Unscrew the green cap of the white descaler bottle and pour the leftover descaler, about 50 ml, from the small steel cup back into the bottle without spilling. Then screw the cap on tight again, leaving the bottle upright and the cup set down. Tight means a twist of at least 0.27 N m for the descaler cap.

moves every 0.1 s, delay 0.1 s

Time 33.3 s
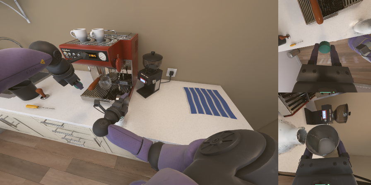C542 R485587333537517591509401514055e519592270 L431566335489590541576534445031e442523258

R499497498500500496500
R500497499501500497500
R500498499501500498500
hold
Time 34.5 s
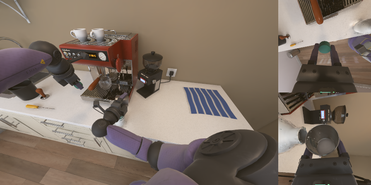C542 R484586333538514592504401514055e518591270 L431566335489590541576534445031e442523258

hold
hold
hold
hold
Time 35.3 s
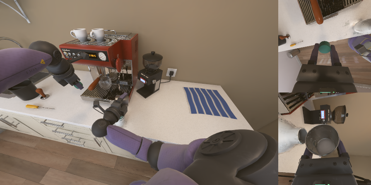C542 R484586333538514592504401514055e518591270 L431566335489590541576534445031e442523258

hold
hold
hold
hold
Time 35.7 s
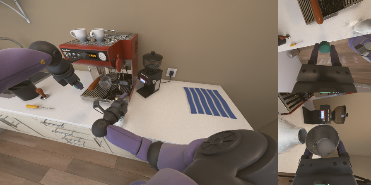C542 R484586333538514592504401514055e518591270 L431566335489590541576534445031e442523258

hold
hold
hold
hold
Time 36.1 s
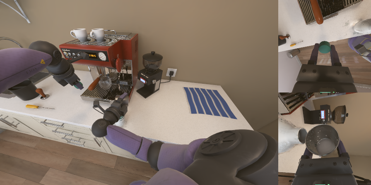C542 R484586333538514592504401514055e518591270 L431566335489590541576534445031e442523258

hold
hold
hold
hold
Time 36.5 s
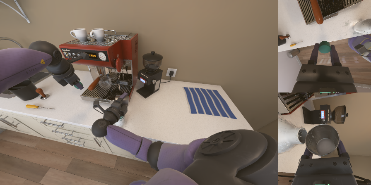C542 R484586333538514592504401514055e518591270 L431566335489590541576534445031e442523258

hold
hold
hold
hold
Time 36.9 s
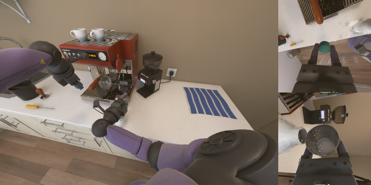C542 R484586333538514592504401514055e518591270 L431566335489590541576534445031e442523258

hold
hold
hold
hold
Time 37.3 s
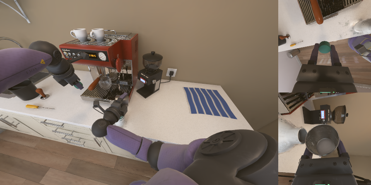C542 R484586333538514592504401514055e518591270 L431566335489590541576534445031e442523258

hold
hold
hold
hold
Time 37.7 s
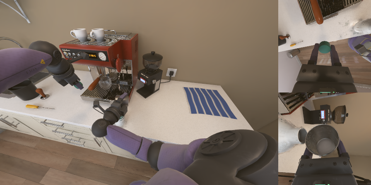C542 R484586333538514592504401514055e518591270 L431566335489590541576534445031e442523258

hold
hold
hold
hold
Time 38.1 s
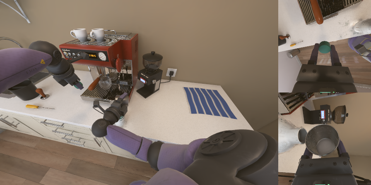C542 R484586333538514592504401514055e518591270 L431566335489590541576534445031e442523258

hold
hold
hold
hold
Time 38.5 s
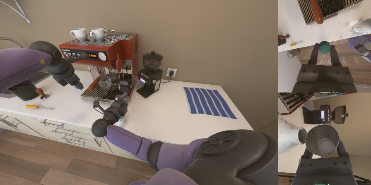C542 R484586333538514592504401514055e518591270 L431566335489590541576534445031e442523258

hold
hold
hold
hold
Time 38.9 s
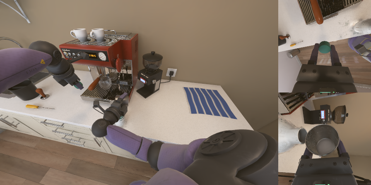C542 R484586333538514592504401514055e518591270 L431566335489590541576534445031e442523258

hold
hold
hold
hold
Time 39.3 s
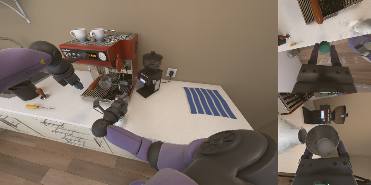C542 R484586333538514592504401514055e518591270 L431566335489590541576534445031e442523258

hold
hold
hold
hold
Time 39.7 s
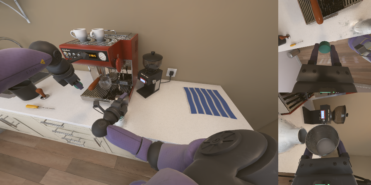C542 R484586333538514592504401514055e518591270 L431566335489590541576534445031e442523258

hold
hold
hold
R500499499500500498500e499497506
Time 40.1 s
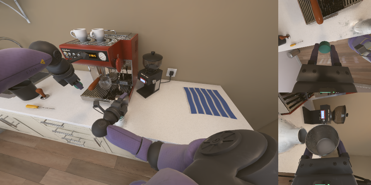C542 R484586333538514592504401514055e518591270 L431566335489590541576534445031e442523258

R500498499500499496500
R500497499500499495500
R499496498500500494500
R499495498500500492500
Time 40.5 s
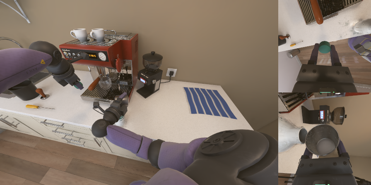C542 R484586333538512592497401514055e518591271 L431566335489590541576534445031e442523258

R498495498501500491500
R498496498501500491500
R498496499500500492500
R499496499500500492500
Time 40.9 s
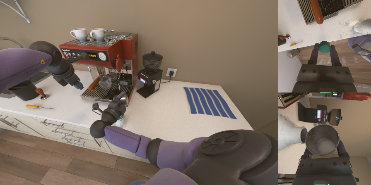C542 R483584333539506592483402514055e517590272 L431566335489590541576534445031e442523258

R499496498501500493500
R499497498501500496500
R500498499500500497500
R500498499
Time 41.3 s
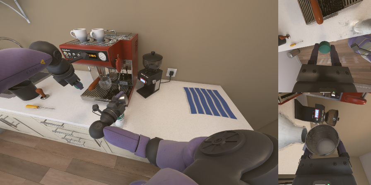C542 R482583333540503592475404513055e517590273 L431566335489590541576534445031e442523258

R501498499500500501500
R503498498500500507500
R506498498500500514500
R507498499499500517500
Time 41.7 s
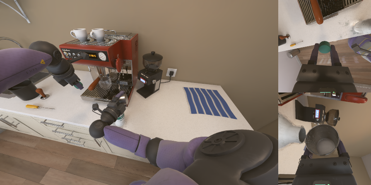C542 R483583333539507592486402513055e518590272 L431566335489590541576534445031e442523258

R507498499499500518500
R506498499499500518500
R507498499499500518500e503501501
R509500499499500519500
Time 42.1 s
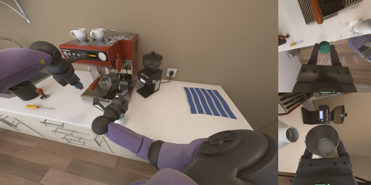C542 R486582333535519592514402515055e520591271 L431566335489590541576534445031e442523258

R511502499500501519500
R513503499500501518500
R514504499499500518500
R514505499499500518500
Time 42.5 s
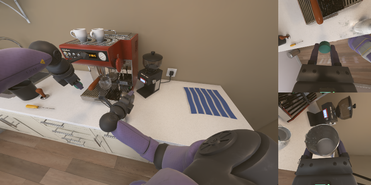C542 R492584334528530591542411516055e524594268 L431566335489590541576534445031e442523258

R514505500499500518500
R513505501499500518500
R512507503500501518500
R509511508500501518500
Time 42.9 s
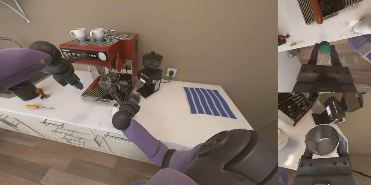C542 R497587335519537591565426517055e530595264 L431566335489590541576534445031e442523258

R506515514499501518500
R503520521500501518500e505498506
R500523526500502518500e503497510
R499524528500502518500
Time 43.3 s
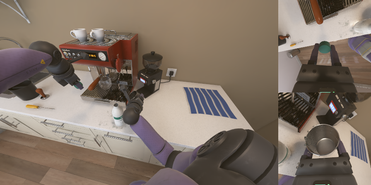C542 R499596345510542590584447515055e533595265 L431566335489590541576534445031e441523258

R499524528500501519500
R499523527500501519500
R499523527500502518500
R499523527500502518500
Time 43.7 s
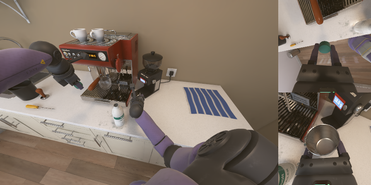C542 R499607358500543590596473512055e532594269 L431566335489590541576534445031e441523258

R499524526500502518500
R499529524500501516500
R500533520500501513500
R500534511500501507500
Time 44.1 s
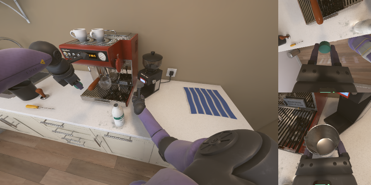C542 R499620370492542591600498509055e527590276 L431566334489590541576534445031e441523258

R499532502500500502500
R499524497
R497516495500499500513
R498506496
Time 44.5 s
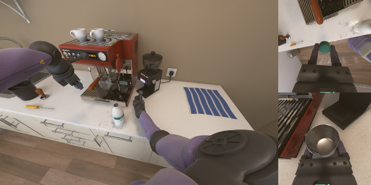C542 R499632371491541591600500510061e521587280 L431566334489590541576534445031e441523258

R499500497
hold
hold
hold
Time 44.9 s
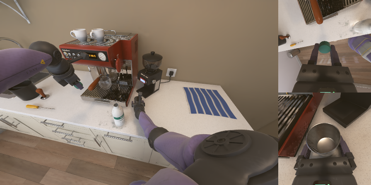C542 R498633371491542590600500510068e520586282 L431566335489590541576534445031e441523259

R501497497500500500500e506500503
Re510501503
hold
R502493489e510509490
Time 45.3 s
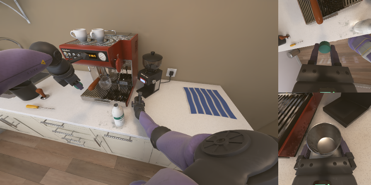C542 R498633371491543590599500510068e522586282 L431566335489590541576534445031e442523258

R504487478
R504483469
R504481465
R502479463503499500500
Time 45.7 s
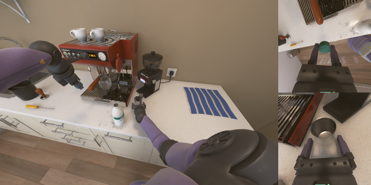C542 R500627359491542590600500510068e532594268 L431566334489590541576534445031e441523258

R500477463505497501500
R498473462508495501500
R496468459511492502500
R493466457513491503500
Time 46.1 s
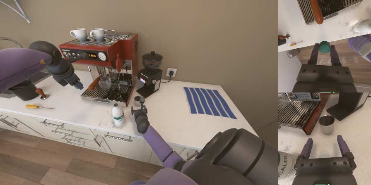C542 R499616342483532593598501518068e541597252 L431566335489591541576534445031e442523258

R490467456514491503500
R481472458513492502500e499496466
R470479460511493502500e487496470
R464484463509493503500e481497475
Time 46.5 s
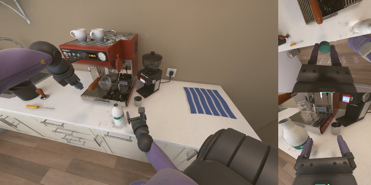C542 R490604325471514595595500530068e540595236 L431566335489590541576534445031e441523259

R463488467508494503500e488498489
R470491475506495502500e495500500
R480494483504496501500e499502505
R490497490503498501500e500502506
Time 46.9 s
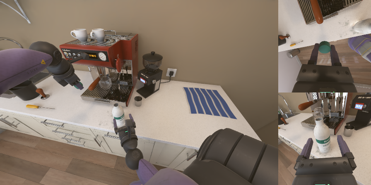C542 R478600314464505593593500536068e538594233 L431566335489590541576534445031e442523259

Re499501504
hold
hold
R497504506
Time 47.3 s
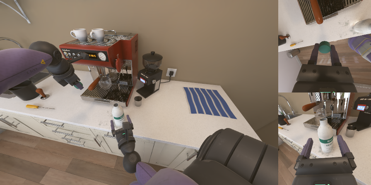C542 R477600313463503593593500537068e538595234 L431566335489590541576534445031e442523259

R493510515
R491513520499500500500
R491513522
R492511519
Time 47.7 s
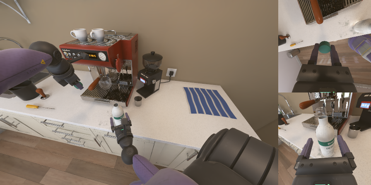C542 R473605322463504593593500537068e534597242 L431566335489590541576534445031e442523259

R493508517
R494505515
R494504514
R495502512
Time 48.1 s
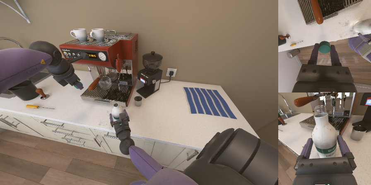C542 R470609330463504593593500537068e530597249 L431566335489590541576534445031e442523258

R496501510
R498500506
hold
hold
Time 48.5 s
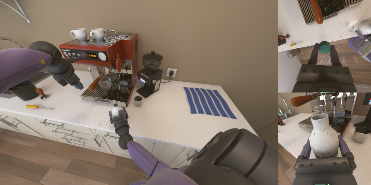C542 R469609333463504593593500537068e529597252 L431566335489590541576534445031e442523258

R500500498500500500494
hold
hold
R500499499500500500494
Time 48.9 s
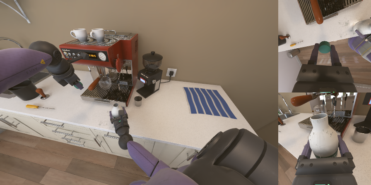C542 R469609333463504593593500537064e529597252 L431566335489590541576534445031e442523258

hold
R501499498500500500494
hold
R500499499
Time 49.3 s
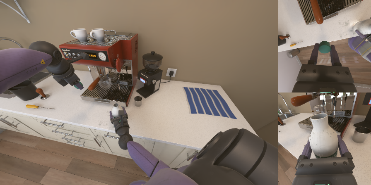C542 R469609333463504593593500537063e529597252 L431566335489590541576534445031e442523258

hold
hold
hold
hold
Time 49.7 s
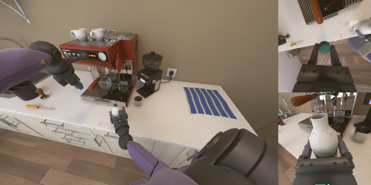C542 R469609333463504593593500537063e528597252 L431566335489590541576534445031e442523258

hold
hold
R501492497 L511503492497500499500
R502485493 L522506488494500498500
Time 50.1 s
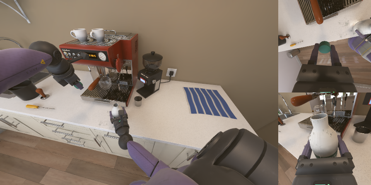C542 R469608332463504593593500537063e528597251 L433567334490591539577533445031e442523258

R506488483 L534508484491500498500
R509495474 L543511481488500497500
R508500478 L548513479487500496500
R504504487 L549513479487501496500
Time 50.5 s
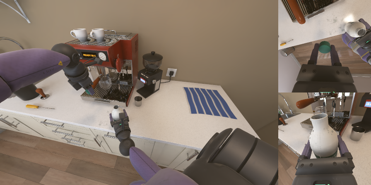C542 R472606324463504593593500537063e532597243 L450571327493597524578520440031e446521260

R501508495 L548513479486501496500
R500509498 L547514480486500496500
L540517483488500496500
L530520486492500497500
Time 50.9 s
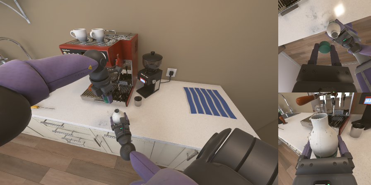C542 R472609323463504593593500537063e533597244 L470578320498600504578504438031e456525263

R500499498 L516520490496500498500
L504517494
L499509497
hold
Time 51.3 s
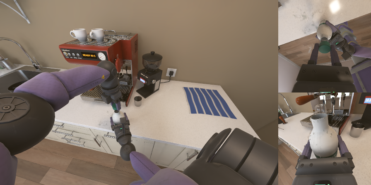C542 R472609323463504593593500537063e533597244 L474585318500600500578500438031e458529264

hold
hold
hold
L499500497
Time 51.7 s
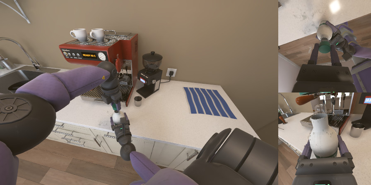C542 R472609323463504593593500537063e533597244 L474585318500600500578500438031e458529264

R499499498
hold
R499499498
hold
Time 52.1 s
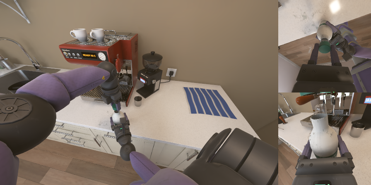C542 R472609323463504593593500537063e533597244 L474586318500600500578500438031e458529264

hold
L499506497
L499512497
L499512497
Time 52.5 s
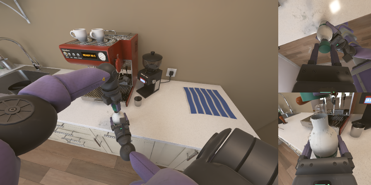C542 R472609323463504593593500537063e532597244 L473589318500600500578500438031e458531264

L499509497
L500506497
L500503497
L499502497
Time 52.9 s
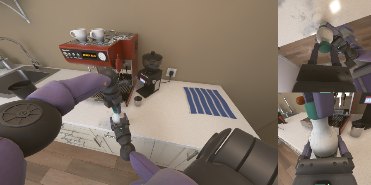C542 R472609323463504593593500537063e532597244 L473592318500600500578500437031e458533265

L499502496
R500499499
hold
hold
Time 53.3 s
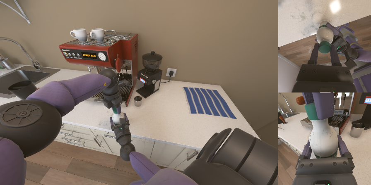C542 R471609323463504593593500537063e532597245 L473592318500600500578500438031e458533265

L500502497
hold
hold
L499502497
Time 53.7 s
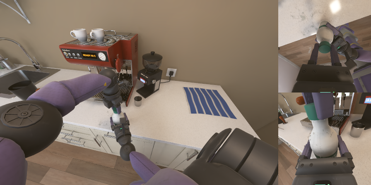C542 R472609323463504593593500537063e532597245 L473592318500600500578500438031e458533265

hold
hold
L500502498
hold
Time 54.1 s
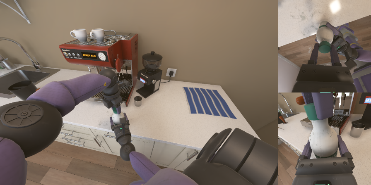C542 R471609323463504593593500537063e532597245 L473592319500600500578500438031e459533265

hold
L501502498
L502502497
L501502496
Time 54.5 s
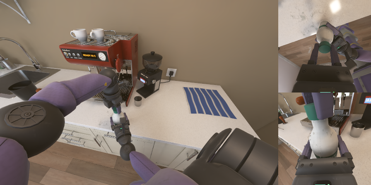C542 R472609323463504593593500537063e533597245 L473592319500600500578500438031e459533265

L501502495500500500500
L500502495
hold
L498501496
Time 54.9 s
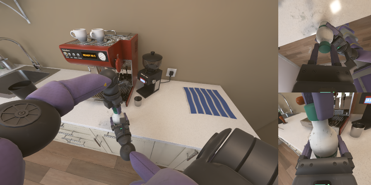C542 R472609323463504593593500537063e532597244 L473592318500600501578501438031e458532265

L497502496
hold
L497502498
hold
